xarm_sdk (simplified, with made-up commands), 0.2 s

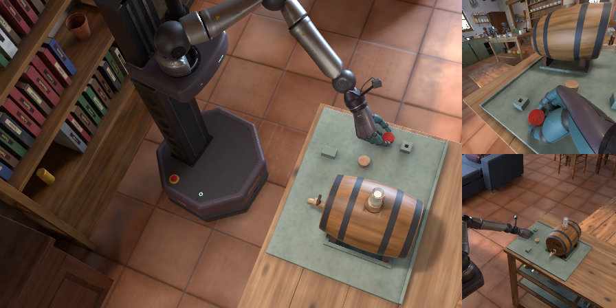R 745 159 31, 65 27 -71, 39 -92 0, 20, tips 15 23 124, 15 71 125, 6 44 74, -10 40 65, -21 39 59. Base. Camera 892 -639 1547, -34 29 -90, 84 53 -14
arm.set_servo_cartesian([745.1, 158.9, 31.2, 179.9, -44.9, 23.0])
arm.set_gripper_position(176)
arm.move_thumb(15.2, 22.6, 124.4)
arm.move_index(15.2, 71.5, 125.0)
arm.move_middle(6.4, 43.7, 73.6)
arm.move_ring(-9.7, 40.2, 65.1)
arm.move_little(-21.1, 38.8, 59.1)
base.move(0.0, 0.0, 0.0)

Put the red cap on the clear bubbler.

arm.set_servo_cartesian([744.9, 158.7, 32.7, 179.9, -44.9, 23.0])
arm.set_gripper_position(35)
arm.move_thumb(17.1, 40.0, 120.5)
arm.move_index(17.4, 54.0, 121.1)
arm.move_middle(6.3, 43.7, 70.6)
arm.move_ring(-9.7, 40.2, 62.6)
arm.move_little(-20.6, 38.8, 56.7)
base.move(-0.1, 0.0, 0.0)
